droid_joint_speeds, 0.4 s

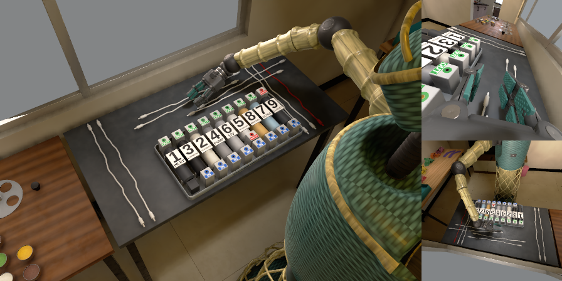R joints 85 31 50 65 15 -51 58, 875 -110 115, 3 91 -42, 100 -3 0, 44. Torso joints 829. Base. Camera 10 511 1295, 44 -37 -82, -62 -78 2

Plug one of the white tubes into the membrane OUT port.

[-0.21, -0.03, 0.13, -0.18, 0.06, -0.02, -0.09, 0.61, -0.001, 0.000, 0.000, 0.000]
